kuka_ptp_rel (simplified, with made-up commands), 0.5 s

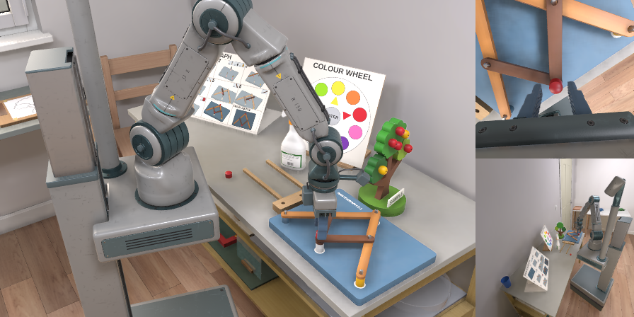R joints 50 27 18 125 -16 30 -4, 394 -227 90, 0 0 -100, -26 -97 0, 40. Torso joints 448. Camera 1 -1087 852, 19 83 -52, 97 -25 -4

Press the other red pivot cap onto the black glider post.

PTP_REL {A1 -9.71, A2 -5.51, A3 0.03, A4 7.83, A5 4.17, A6 3.06, A7 13.91}
